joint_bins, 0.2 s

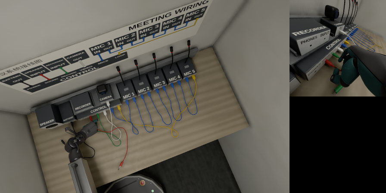R joints -2 73 180 -44 -58 111, 776 -75 42, 35 3 -94, 13 -99 2, 9, tips 17 28 104, 18 68 105, 6 36 87, -9 31 78, -18 32 70. Torso joints 699. Base. Camera 560 -367 1404, 17 -7 -98, -42 -91 0

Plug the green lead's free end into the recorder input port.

132 126 112 134 150 101 23 128 128 128 128 128 128 128 128 128 128 128 128 128 128 128 128 128 128 128
